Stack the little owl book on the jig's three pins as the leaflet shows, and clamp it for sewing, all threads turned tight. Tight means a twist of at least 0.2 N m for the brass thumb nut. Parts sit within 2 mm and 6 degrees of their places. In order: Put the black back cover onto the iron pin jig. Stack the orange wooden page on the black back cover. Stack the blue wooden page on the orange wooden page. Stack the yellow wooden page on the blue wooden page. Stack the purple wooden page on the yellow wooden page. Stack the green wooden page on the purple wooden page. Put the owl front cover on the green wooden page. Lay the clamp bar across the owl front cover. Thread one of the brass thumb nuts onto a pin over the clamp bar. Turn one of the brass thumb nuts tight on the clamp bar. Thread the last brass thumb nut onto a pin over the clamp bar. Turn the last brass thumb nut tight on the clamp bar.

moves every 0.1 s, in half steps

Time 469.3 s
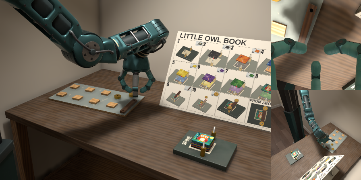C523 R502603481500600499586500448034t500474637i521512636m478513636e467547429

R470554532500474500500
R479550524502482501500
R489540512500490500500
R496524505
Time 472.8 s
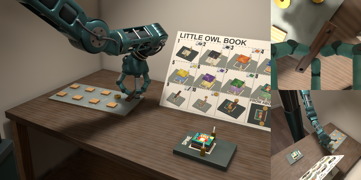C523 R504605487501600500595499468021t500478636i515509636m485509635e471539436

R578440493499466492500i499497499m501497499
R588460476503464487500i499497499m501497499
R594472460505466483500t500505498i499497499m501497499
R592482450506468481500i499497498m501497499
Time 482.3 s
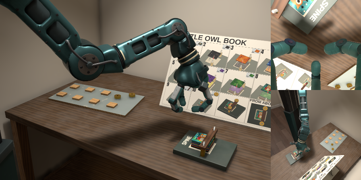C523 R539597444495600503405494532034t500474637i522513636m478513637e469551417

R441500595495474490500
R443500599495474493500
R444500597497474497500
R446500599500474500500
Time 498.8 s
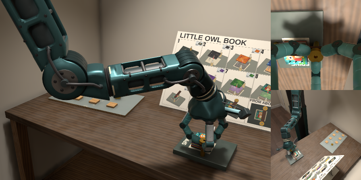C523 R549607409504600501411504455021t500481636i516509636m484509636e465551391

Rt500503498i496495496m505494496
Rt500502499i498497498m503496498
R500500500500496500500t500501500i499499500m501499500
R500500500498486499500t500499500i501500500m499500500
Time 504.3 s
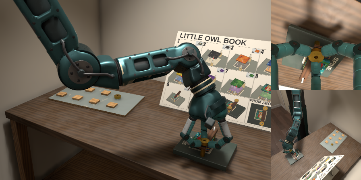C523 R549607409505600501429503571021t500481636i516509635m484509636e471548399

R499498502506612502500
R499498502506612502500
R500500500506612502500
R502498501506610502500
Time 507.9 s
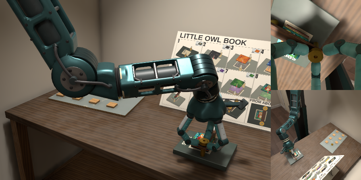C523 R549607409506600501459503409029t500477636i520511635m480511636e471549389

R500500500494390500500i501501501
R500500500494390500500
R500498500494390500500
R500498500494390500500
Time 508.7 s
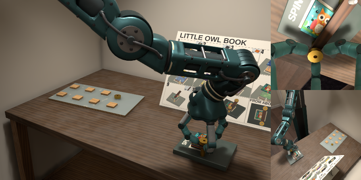C523 R549607408505600501591496459031t500476636i521512636m479512636e498530393

R499498502494392500500
R499500502494390498500
R499500502494390498500
R499500502493392499500
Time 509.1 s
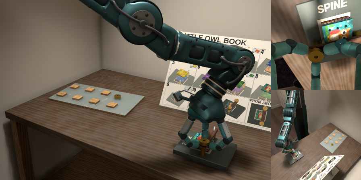C523 R549607409505600502593494536031t500476636i521512636m479512636e503524400

R502498501493392499500
R502500501494390498500
R499502502494392498500
R497502500493390499500
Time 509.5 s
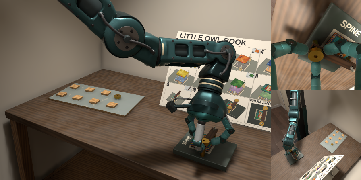C523 R549607409505600502541496591031t500476636i521512636m479512636e494532404

R499500502494390498500
R497500500494392498500
R497500500494392498500
R498500499494390498500
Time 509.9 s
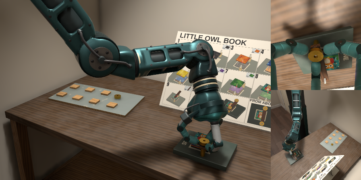C523 R549607409505600501464500593031t500476636i521512636m479512636e480543403

R500500500494390498500
R498502499494392498500
R498502499494392498500
R498500499496390499500
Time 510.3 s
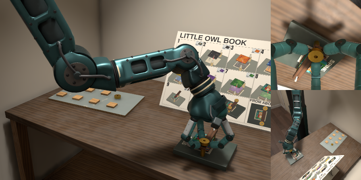C523 R549607409504600501409504541031t500476636i521512636m479512636e468550397

R501500498497408497500
R501500498498448496500
hold
R500500500500498500500
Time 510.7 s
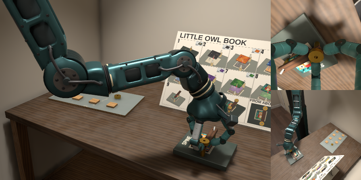C523 R549607409506600501401506509031t500476636i521512636m479512636e464552394

hold
hold
Rt500505500i496498500m504498500
hold
Rt500505500i496498500m504498500
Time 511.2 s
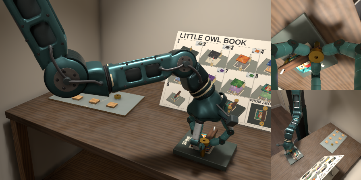C523 R549607409505600501401505509027t500479636i519511636m481511636e464552394

Rt500503500i496497500m499500500
Rt500499500i499499499m501499499
Rt500500498i496498497m504498497
Rt500502497i494497495m507496496
Rt500503498i495497497
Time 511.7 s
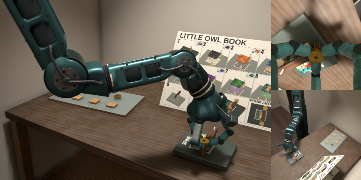C523 R549607409505600501401505509022t500481635i517510636m483510636e464552394

hold
hold
R500498500500506500500i495497497m505497498
R500498500502520501500
R500500500503542503500
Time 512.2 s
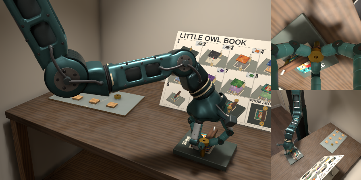C523 R549607409505600501401505512022t500481635i517510636m483510636e465551394

R500500500504574501500
R500500500504600501500
R500500500504610501500t500503499i494497497m506496497
R500500500504612501500t500504498i494496496m507496496
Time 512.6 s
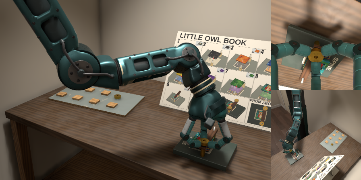C523 R549607409505600501423503564022t500481635i516509636m483510636e471548399

R502500501504612501500i493496496m507495495
R502500501506612502500
R500498500506610502500
R500498500506610502500
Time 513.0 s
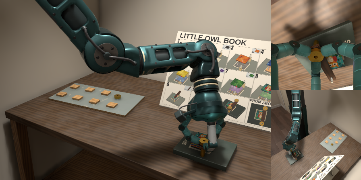C523 R549607409505600501502499600021t500481635i516509636m483510636e485540404

R502500501506610502500
R502498501506612502500
R500498500507612501500
R502498501507610501500
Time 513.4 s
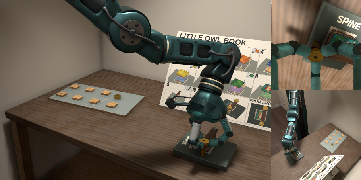C523 R549607409505600501573495568021t500481635i516509636m483510636e498528404

R502498501507610501500
R500498500507612501500
R501498498507612501500
R501498498506610502500
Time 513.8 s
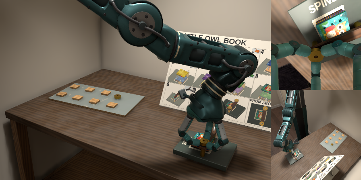C523 R549607409506600501600494505021t500481635i516509636m483510636e503525397

R502498501506610502500
R502500501506610500500
R500500500507612498500
R500498500507612498500
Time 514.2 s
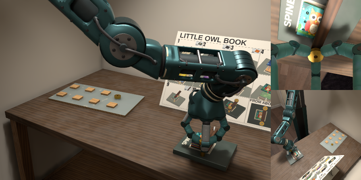C523 R549607409505600500567497425021t500481635i516509636m483510636e493535391

R500500500507610501500i494495495m506495495
R500500500507610501500i494495495m506495495
R500500500507610501500i494495495m506495496
R500498500506610500500i494495496m506495496
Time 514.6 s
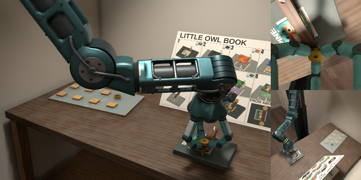C523 R549607409505600501493501400021t500481636i516509636m483510635e479545388

R500498500506610500500i494495496m506495496
R500500500506612500500i494495496m506495496
R500500500506608500500i494495496m506494496
R502498501506594500500i494495495m506494496
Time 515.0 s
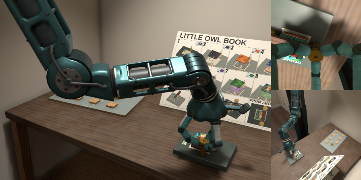C523 R549607409505600501431504428021t500481636i516509636m483510636e467551390

R502498501503556500500i494495495m506494496
Ri494495496m506494496
Ri495495496m505494496
Ri495495496m505494496
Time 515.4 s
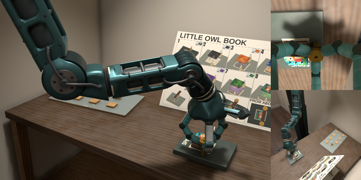C523 R549607409505600501411505455021t500481636i516509636m483510636e465552391

Rt500503498i496497497m504496497
R500500500500496500500t500501500i499499500m501499500
R500500500500488500500t500499500i501500500m499500500
R500500500500468500500t500498500m499501500
R500502500497446500500t500498499i501501499m498501499
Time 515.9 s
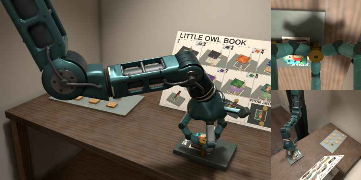C523 R549607409505600501414505449024t500480636i517510637m482510636e466551390

R500502500494420500500t500497500i502501500m498501500
R500502500494400500500t500497500i503502500m497501500
R501500498496392499500i502501500m499501500
R501500498496392499500i502501500
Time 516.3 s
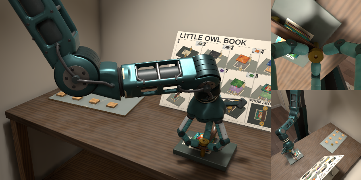C523 R549607409505600500458503410030t500477636i520511636m480512636e474548389

R500500500494392500500
R500498500494390500500m499500500
R502498501494390500500
R502500501494390500500
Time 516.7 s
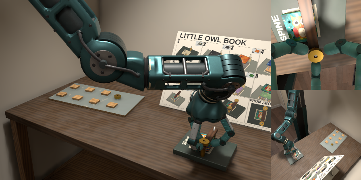C523 R549607409506600501543498410032t500476636i521512637m479512636e488539389

R502500501494392500500
R500498500494390500500
R500498500494390500500
R499500502494392500500
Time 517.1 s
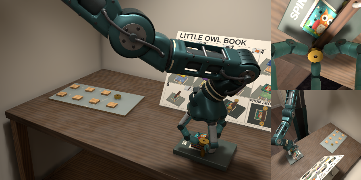C523 R549607408505600501594495466032t500476636i521512637m479512636e501527394

R500498503493392499500
R500498503494390498500
R499500502494390498500
R499500502493392499500
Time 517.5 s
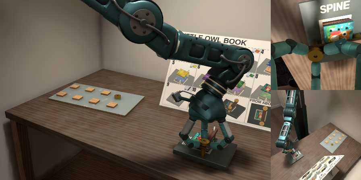C523 R549607409505600502590494543032t500476636i521512637m479512636e502524402

R499500502493392499500
R500500500494390498500
R497502500494390498500
R499502502494392498500
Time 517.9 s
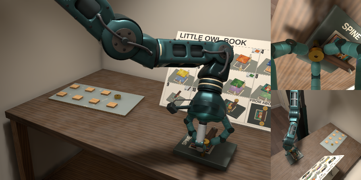C523 R549607409505600502534497594032t500476636i521512637m479512636e491535404

R499500502494392498500
R498500499494392498500
R498500499494390498500
R498502499494390498500
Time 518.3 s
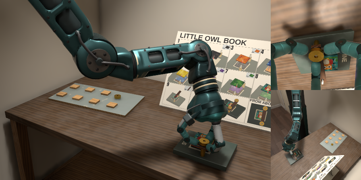C523 R549607409504600502458500591032t500476636i521512637m479512636e477545401

R498502499494390498500
R498500499494390498500
R499500502494392498500
R500500500497406497500
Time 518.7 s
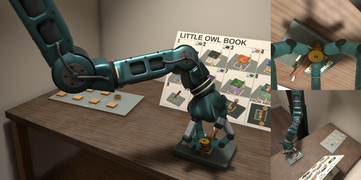C523 R549607409504600500406504534032t500476636i521512637m479512636e467551396

R501500498498442499500
hold
hold
hold
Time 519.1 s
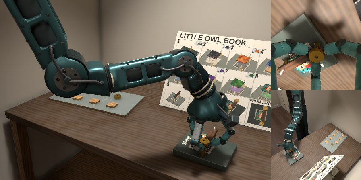C523 R549607409505600501401505509032t500476636i521512637m479512636e465551394

hold
Rt500501501i499499500
Rt500505501i496497500m504498501
Rt500505500
Rt500504500i496497500m504498500
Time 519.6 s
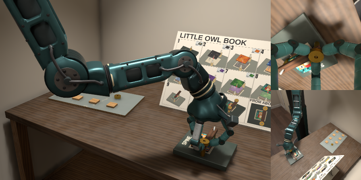C523 R549607409505600501401505509025t500480637i518511637m481511637e465551394

Rt500504500i499500500m505497500
Rt500499499i499499499m501499499
Rt500501498i496497497m504498497
Rt500502497i493496495m506497495
Ri494496496
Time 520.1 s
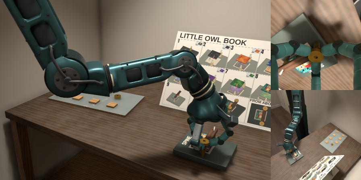C523 R549607409505600501401504509022t500481635i517510636m483510636e465552394

Ri495497497m505497497
hold
R502498501501512498500
R500498500501528498500
R500500500503556500500
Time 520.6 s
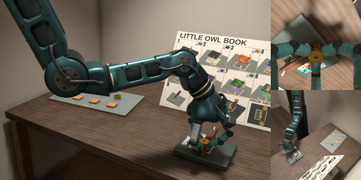C523 R549607409505600501402505518022t500481635i517510636m483510636e465551394

R500500500504586501500
R502500501506606502500
R502500501506612502500t500503498i495496497m506496496
R502498501504612501500t500504498i494496496
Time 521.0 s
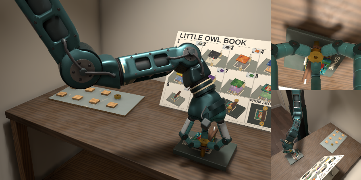C523 R549607409505600502436502577022t500481635i517510636m483510636e472548399

R502498501504610501500i493495496m507496496
R502498501506610502500i493495496
R501498498506612502500i494496496
R501498498506612502500i494496496
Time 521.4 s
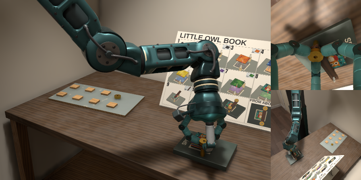C523 R549607409506600501509498600021t500481635i516509636m484509636e486539404

R500498500507612504500i494495496
R500498500507612504500
R501498498507612504500
R500498500509612502500
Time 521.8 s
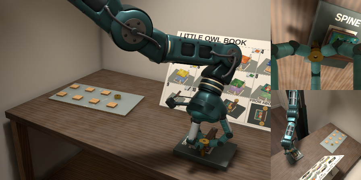C523 R549607409506600500578496563021t500481635i516509636m484509636e499527404

R500498500509612502500
R500498500509612502500
R500498500507612501500i494495496m506495495
R500498500508612499500i494495496m506495495
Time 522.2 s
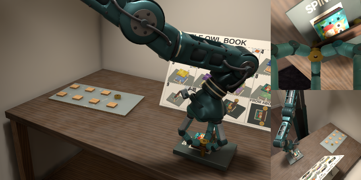C523 R549607409505600500599495489021t500481635i516509636m484509636e503524397

R500498500508612499500i494495496m506495495
R500498500508612499500i494495496m506495496
R500500500508612499500i494495496m505495496
R500500500508612499500i494495496m505495496
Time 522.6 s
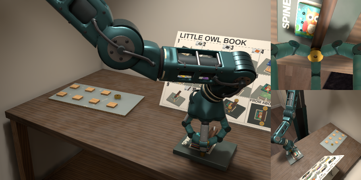C523 R549607408505600500561497421021t500481636i516509636m484509636e492536390

R500498500508612499500i495495496m505495496
R499498502508612499500i495495496m505495496
R500498503506612500500i495494496m505495496
R502500501506612500500i495494496m505495496
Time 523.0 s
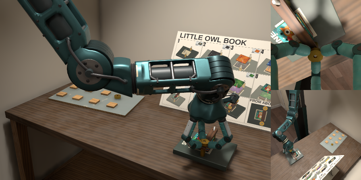C523 R549607408504600500485501401021t500481636i516509636m484509636e478546388

R502498501506612500500i495494496m505495496
R500498503506610500500i495494496m506495496
R502500501506606500500i495494496m505495496
R502498501504578498500t500505497i495494496m505495496
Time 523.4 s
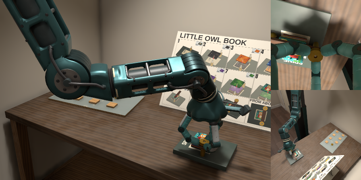C523 R549607408504600501420504440021t500481636i516509636m484509636e467551390

R502498501501540498500i495494496m505495496
Ri495494496m505495496
Ri495494496m505495496
Ri495494496m505495496
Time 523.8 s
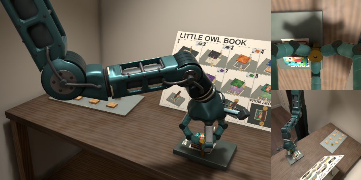C523 R549607409505600501411505456021t500481636i516509636m484509636e465552391

R502498501500496500500t500502499i498497498m502497498
R502500501500494500500t500499500i499500500m500500501
R502500501499480502500i501500500m499500500
R502500501497460500500t500498500i501501500m499501500
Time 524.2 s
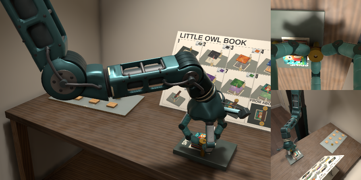C523 R549607409505600501415505447024t500479636i518510637m483510637e465552391

R500502500497434500500t500498499i501501499m498501499
R500502500494410500500t500496500i502501499m497502499
R500500500494394500500t500498500
R500500500494390500500i502501500m498501500
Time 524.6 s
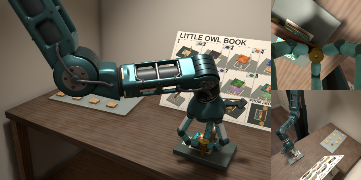C523 R549607409505600500464502407030t500476636i520511636m480512636e472549389

R501500498494390500500
R500500500494390500500t500499500
R500500500494390500500
R500500500494390500500
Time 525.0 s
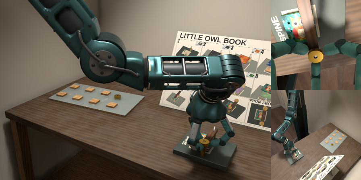C523 R549607409506600500541498409031t500475636i520512636m479512636e486541389

R500500500494392500500i501500500
R500498500494392500500
R500498500494392500500
R500498503494390500500
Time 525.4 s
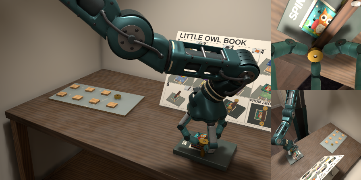C523 R549607408506600501593495464032t500475636i521512636m479512636e499530393

R500500503494390500500
R500498503493390499500
R499498502493392499500
R499500502493392499500
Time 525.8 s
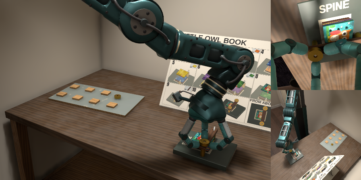C523 R549607409505600501591495540032t500475636i521512636m479512636e503523401

R499500502493390499500
R499500502494390498500
R499502502494392498500
R500502500494392498500
